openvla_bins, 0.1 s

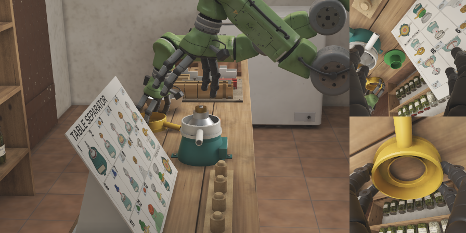R -80 6 1772, -24 86 45, -50 29 -82, 96, tips 19 -57 148, 18 55 148, -18 56 147, -18 -56 147. L 27 -67 1292, -30 87 38, -79 0 -61, 126, tips 18 74 147, 18 -74 146, -18 -74 146, -18 74 146. Base. Camera 594, -3 -95 -32

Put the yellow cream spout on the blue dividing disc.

128 128 128 128 128 128 165 128 128 128 128 128 128 128 128 128 128 128 128 128 128 128 128 128 128 255 128 128 128 128 128 128 128 128 128 128 128 128 128 128 128
